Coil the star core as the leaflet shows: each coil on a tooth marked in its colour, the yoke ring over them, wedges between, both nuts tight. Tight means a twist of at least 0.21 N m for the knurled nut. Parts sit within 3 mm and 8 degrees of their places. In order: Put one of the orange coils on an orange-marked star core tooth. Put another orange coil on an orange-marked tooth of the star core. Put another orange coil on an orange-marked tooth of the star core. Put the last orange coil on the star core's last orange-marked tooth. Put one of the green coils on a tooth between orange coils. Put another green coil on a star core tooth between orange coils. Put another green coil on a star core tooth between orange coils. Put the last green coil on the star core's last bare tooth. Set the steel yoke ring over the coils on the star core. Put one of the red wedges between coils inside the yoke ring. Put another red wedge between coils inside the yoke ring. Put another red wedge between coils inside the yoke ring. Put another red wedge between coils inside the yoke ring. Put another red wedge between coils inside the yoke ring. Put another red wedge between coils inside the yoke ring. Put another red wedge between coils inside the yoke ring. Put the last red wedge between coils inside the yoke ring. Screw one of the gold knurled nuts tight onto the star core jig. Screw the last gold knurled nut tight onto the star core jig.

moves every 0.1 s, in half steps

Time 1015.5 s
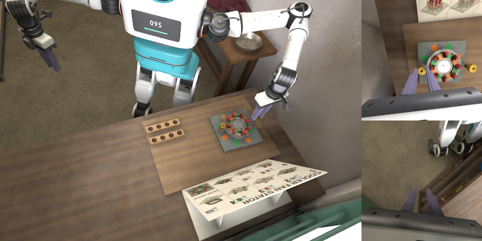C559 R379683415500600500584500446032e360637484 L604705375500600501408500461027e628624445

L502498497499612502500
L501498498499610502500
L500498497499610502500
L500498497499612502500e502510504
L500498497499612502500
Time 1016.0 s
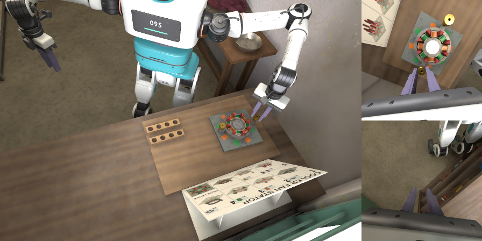C559 R379683415500600500584500446032e360637484 L604705375501600500428501569027e629625445

L500498497500610503500
L500498497500610503500
L500498497500612503500e502506501
L500500497500612503500
L498500499500610500500
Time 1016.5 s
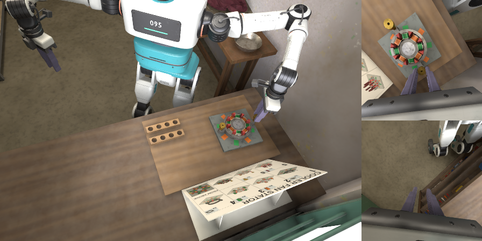C559 R379683415500600500584500446032e360637484 L604705375500600500524500597027e629626445

L500498500500610500500e501508498
L500498500500612500500
L500498500500612500500
L500500500502612501500
L500500500502610501500e503512500
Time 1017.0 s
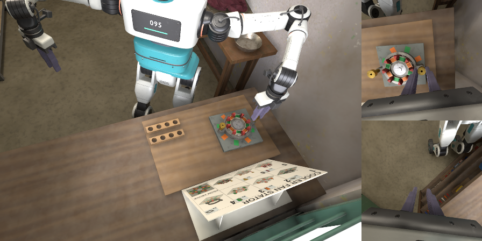C559 R379683415500600500584500446032e360637485 L604705375500600500596500526027e629627445

L500500500500602500500
L500498500500564500500
L500498500499522502500
hold
L500498500500500500500
hold
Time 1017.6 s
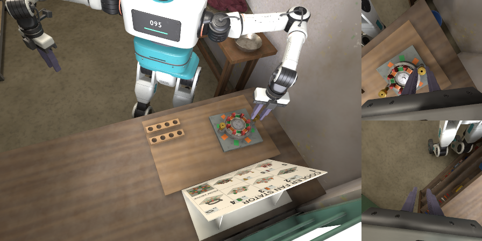C559 R379683415500600500584500446032e360637485 L604705375500600500599500488027e629628445

L500500500500500500510
L500500500500500500509
hold
hold
hold
hold
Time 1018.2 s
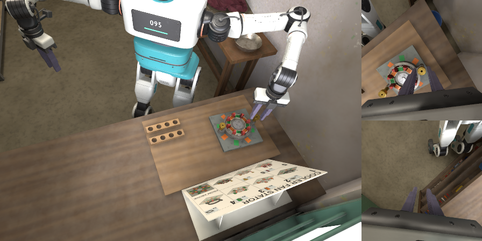C559 R379683415500600500584500446032e360637485 L604705375500600500599500488036e629628445

L500500500500494500500
L500500500500454500500
L500498500500410500500
L500498500500392500500
L500500500500388500500e500502500
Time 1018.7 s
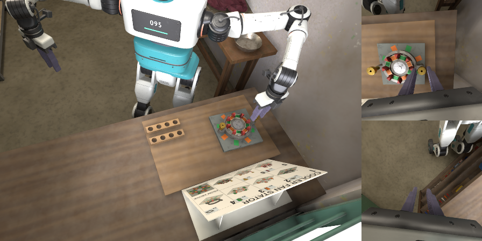C559 R379683415500600500584500446032e360637485 L604705375500600500591500542036e629627445

L500500500500388500500
L500500500500388500500
L500500500500388500500
L500500500500388500500
L500500500500388500500e500502500
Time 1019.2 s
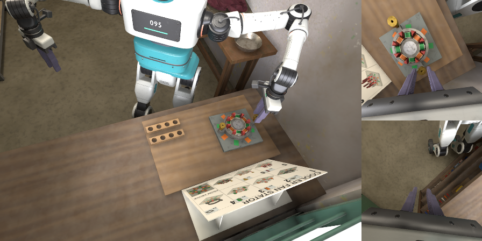C559 R379683415500600500584500446032e360637485 L604705375500600500496500600036e629626445

L500500500500388500500
L500500500501388498500
L500500500501388498500
L498500499498388499500
L500500500498388499500e499498502
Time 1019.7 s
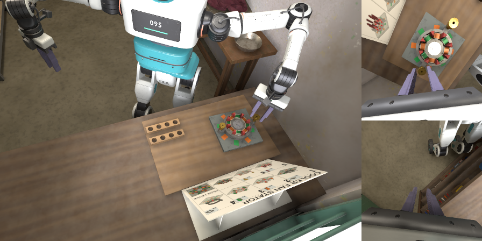C559 R379683415500600500584500446032e360637485 L604705375500600500411500545036e629625445

L500500500500388500500
L500500500500388500500
L500500500500388500500e499494502
L500500500501388498500
L500500500501388498500
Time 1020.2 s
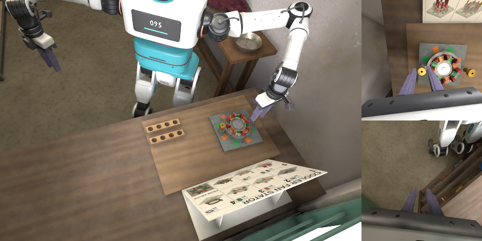C559 R379683415500600500584500446032e360637484 L604705375500600500417500444036e628624445

L500500500500388500500e498496499
L500498500498388499500
L500500500500388500500
L500500500500388500500e498496499
L500500500501396498464
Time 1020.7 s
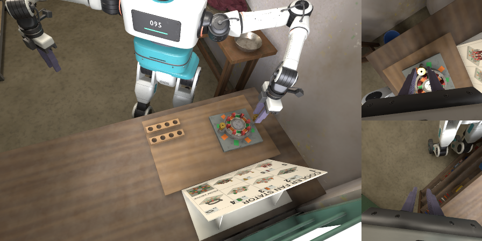C559 R379683415500600500584500446032e360637484 L604705375500600500508500400036e628622445

L500500500501436498500
L500500500500478500500
hold
hold
hold
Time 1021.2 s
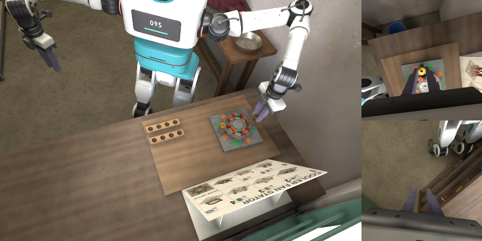C559 R379683415500600500584500446032e360637484 L604705375500600500527500404025e628621445

L501500498500508500500
L501500498500548500500
L501500498500590500500
L501500498500610500500e503510502
L501500498499614502500
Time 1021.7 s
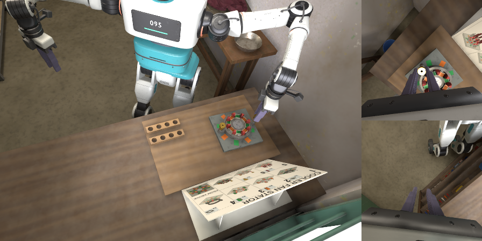C559 R379683415500600500584500446032e360637484 L604705375500600500471500404025e628622444

L501500498499614502500
L501500498500614500500e503510502
L501500498500614500500
L501500498499614502500
L501500498499614502500
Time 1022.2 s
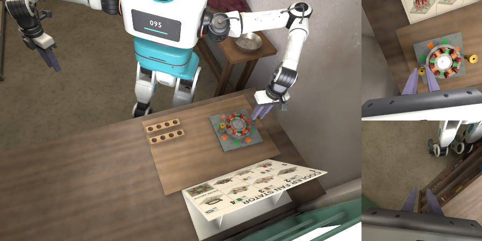C559 R379683415500600500584500446032e360637485 L604705375500600500400500491025e628624445

L501500498499612502500
L501500498499612502500e502510504
L501500498499614502500
L501500498499614502500
L501500498499612502500
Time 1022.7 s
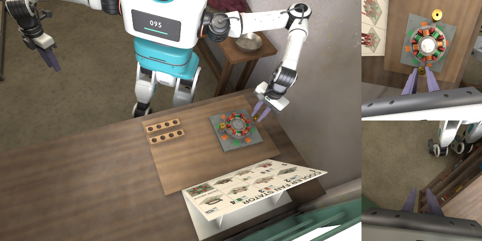C559 R379683415500600500584500446032e360637485 L604705375500600500444500583025e629625445

L501500498500612500500e501508498
L501500498500614500500
L501500498502614501500
L501500498502612501500e503510500
L501500498500612500500
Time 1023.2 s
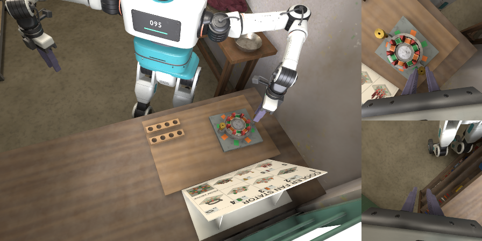C559 R379683415500600500584500446032e360637485 L604705375500600500536500593025e629627445

L501500498500614500500
L501500498500614500500
L501500498499612502500
L501500498500612503500e502510501
L501500498500606500500
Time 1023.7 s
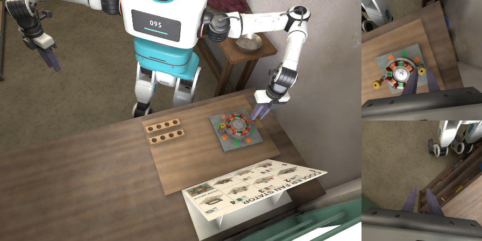C559 R379683415500600500584500446032e360637485 L604705375500600500599500513025e629628445

L501500498500566500500
L501500498500522500500
hold
hold
L501500498500500500511
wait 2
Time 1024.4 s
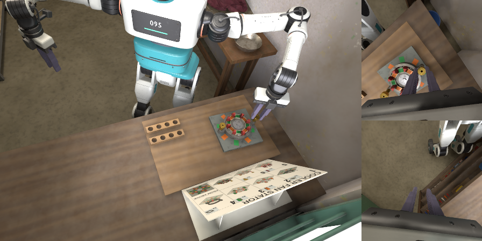C559 R379683415500600500584500446032e360637484 L604705375500600500598500483034e629628445

hold
hold
hold
L499500502500474500500
L499500502498430499500
L500500500498400499500
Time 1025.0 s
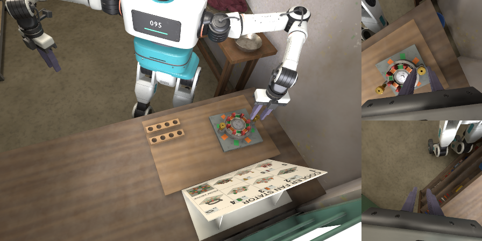C559 R379683415500600500584500446032e360637484 L604705375500600500600500507036e629628445

L500500500500390500500e500500500
L500500500500388500500
L500500500500388500500
L500500500500388500500e500498500
L500500500500388500500
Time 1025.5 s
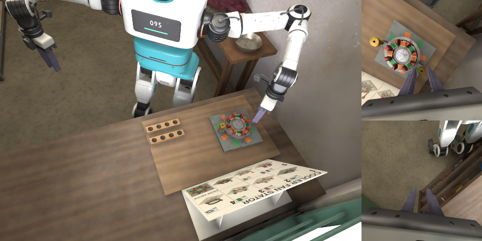C559 R379683415500600500584500446032e360637484 L604705375500600500543500590036e629627445

L500500500500390500500
L500500500500390500500
L500500500500388500500e500502500
L500500500501388498500
L500500500501390498500
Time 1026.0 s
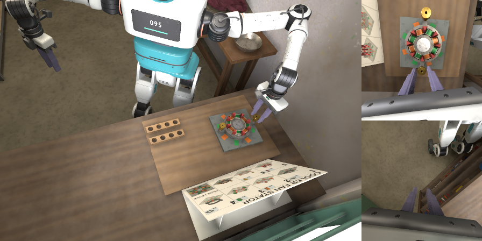C559 R379683415500600500584500446032e360637485 L604705375500600500442500582036e629626445

L500500500498390499500
L500500500498388499500
L500500500500388500500e498496499
L501500498500388500500
L500500500500388500500e500502500
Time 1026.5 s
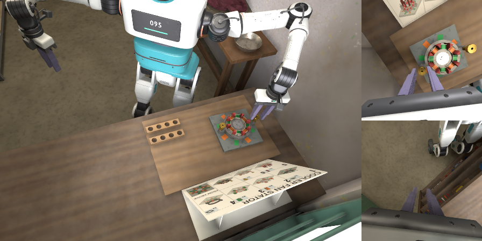C559 R379683415500600500584500446032e360637485 L604705375500600500401500490036e628624445

L499500502501390498500
L500500500501390498500
L498500499500388500500
L500500500498388499500
L500500500500390497500e498494499
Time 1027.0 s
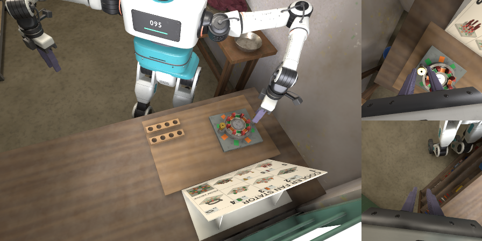C559 R379683415500600500584500446032e360637485 L604705375500600500460500408036e628622445

L500500500501390498500
L500500500500388500500e500498500
L502500501500388500500
L500500500500414500464
L500500500500458500500
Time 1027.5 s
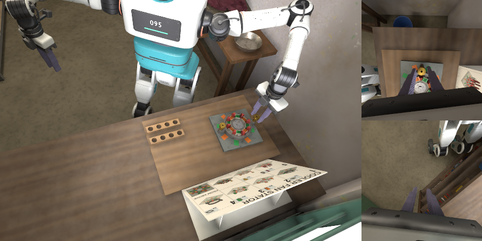C559 R379683415500600500584500446032e360637485 L604705375500600500549500413036e628621444

hold
hold
hold
hold
hold
hold
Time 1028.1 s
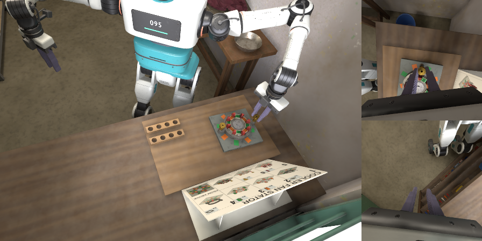C559 R379683415500600500584500446032e360637485 L604705375500600500558500418025e628621445

L501500498500526500500
L501500498500570500500
L501500498500600500500e503512500
L501500498500610500500
L501500498499612502500
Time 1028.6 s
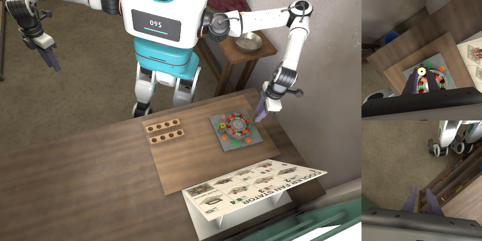C559 R379683415500600500584500446032e360637485 L604705375500600500485500401025e628622444

L500500500499612502500
L500500500500612500500e502510501
L500500500500612500500
L500500500500610500500
L500500500500610500500
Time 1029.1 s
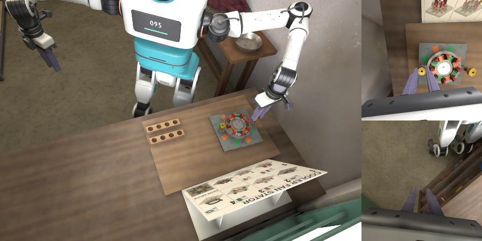C559 R379683415500600500584500446032e360637484 L604705375500600500411500455025e628624445

L500500500502612501500e503510500
L500500500502612501500
L500500500500612503500
L501500498499612502500
L501500498499610502500e502508501
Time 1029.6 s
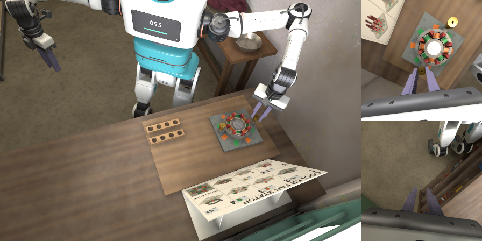C559 R379683415500600500584500446032e360637484 L604705375500600500423500564025e629625445

L501500498502610501500
L501500498502612501500
L501500498500612503500
L501500498500610503500e502510501
L501500498500610500500
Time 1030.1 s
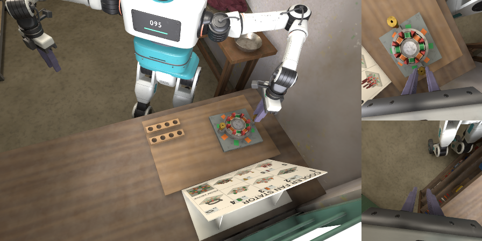C559 R379683415500600500584500446032e360637485 L604705375500600500517500598025e629626445

L501500498500612500500
L501500498500612500500
L501500498499612502500e500504500
L501500498499610502500
L501500498499610502500
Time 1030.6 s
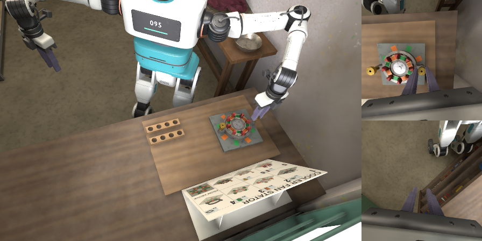C559 R379683415500600500584500446032e360637484 L604705375500600500594500533025e629627445

L501500498499612502500e502510501
L501500498499586502500
L501500498499542502500
hold
hold
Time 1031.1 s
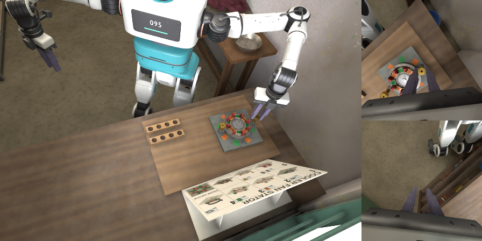C559 R379683415500600500584500446032e360637485 L604705375500600500599500483025e629629445

L501500498500498500511
hold
hold
hold
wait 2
L499500502500492500500
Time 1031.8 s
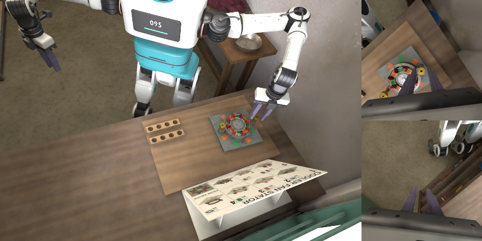C559 R379683415500600500584500446032e360637485 L604705375500600500599500484036e629629445

L500500500500452500500
L500500500500412500500
L500500500500392500500
L500500500500388500500e500502500
L500500500500388500500
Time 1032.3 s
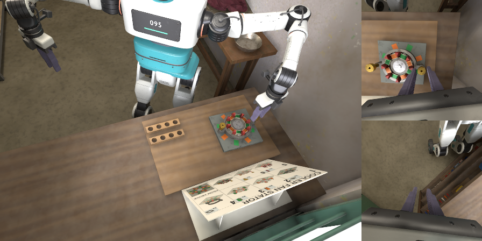C559 R379683415500600500584500446032e360637485 L604705375500600500582500557036e629628445

L498500499500390500500
L500500500500390500500
L500500500500388500500
L500500500501388498500e500498500
L500500500501390498500
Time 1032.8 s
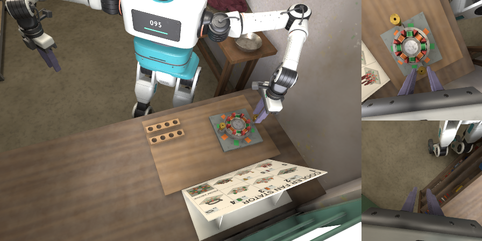C559 R379683415500600500584500446032e360637485 L604705375500600500491500600036e629626445

L498500499498390499500
L500500500498388499500e499496502
L500500500500388500500
L500500500500388500500
L500500500500388500500e500498500
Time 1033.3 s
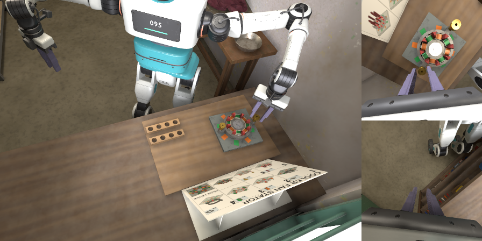C559 R379683415500600500584500446032e360637484 L604705375500600500409500541036e629625445

L500500500500390500500
L500500500501390498500
L500500500501388498500
L500500500498388499500e499498502
L500500500500388500500
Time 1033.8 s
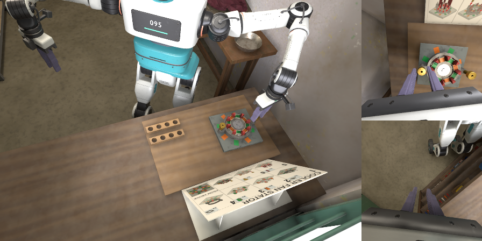C559 R379683415500600500584500446032e360637485 L604705375500600500414500449036e628624445

L500500500500390500500
L500500500501390498500
L500500500501388498500e500498500
L500500500500388500500
L500500500500390500500
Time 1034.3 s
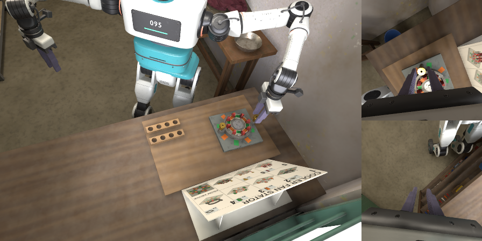C559 R379683415500600500584500446032e360637485 L604705375500600500502500400036e628622444

L500500500501396498464
L500500500501436498500
L500500500500478500500
hold
L501500498498508499500
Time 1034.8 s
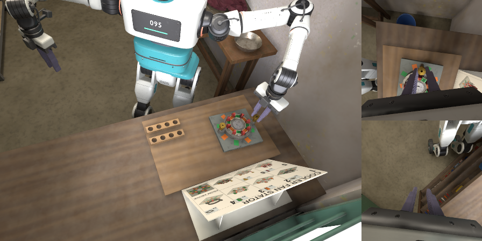C559 R379683415500600500584500446032e360637485 L604705375500600501558501419025e628620444

L501500498500548500500e503510502
L501500498499588502500
L501500498499608502500
L501500498499612502500
L501500498499612502500e502508504
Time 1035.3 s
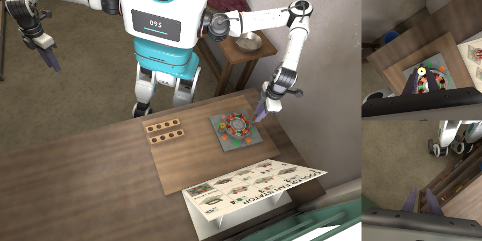C559 R379683415500600500584500446032e360637485 L604705375500600500486500401025e628622444

L501500498499612502500
L501500498499614502500
L501500498499614502500e502508501
L501500498499612502500
L501500498499612502500
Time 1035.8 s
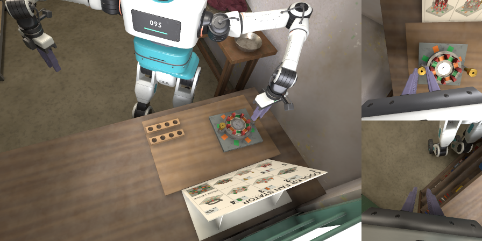C559 R379683415500600500584500446032e360637484 L604705375500600501407500463025e628624444

L501500498499612502500
L501500498499612502500e502510504
L501500498499612502500
L501500498499614502500
L501500498500612503500
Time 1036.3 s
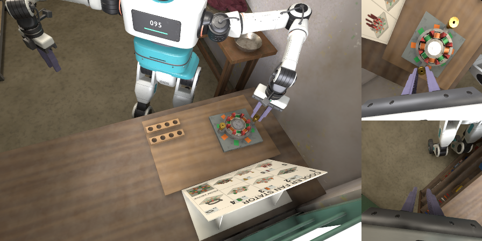C559 R379683415500600500584500446032e360637484 L604705375501600500416501554025e629625445

L501500498500612503500e502508501
L501500498500612503500
L501500498500612500500
L501500498500612500500
L501500498500612500500e503512500
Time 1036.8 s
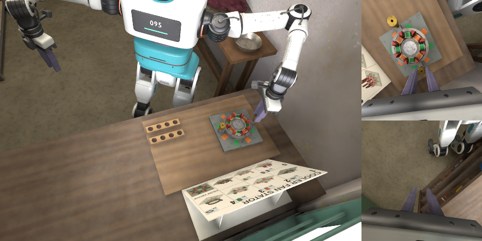C559 R379683415500600500584500446032e360637484 L604705375500600500506500600025e629626445

L501500498500612500500
L501500498500612500500
L501500498499612502500
L501500498499612502500
L501500498500612500500e502508501
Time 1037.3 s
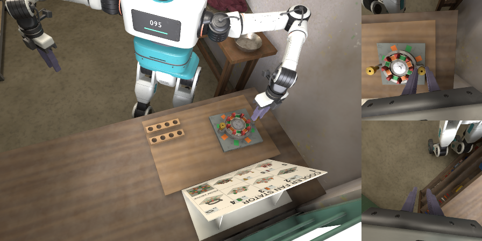C559 R379683415500600500584500446032e360637485 L604705375500600500594500533025e629627445

L501500498500604500500
L501500498500564500500
L501500498500522500500
hold
hold
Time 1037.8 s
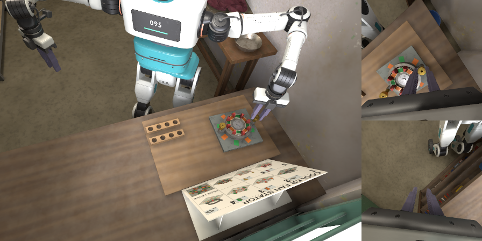C559 R379683415500600500584500446032e360637485 L604706375500600500599500484025e629628445

L501500498500500500511
hold
hold
hold
hold
L499500502
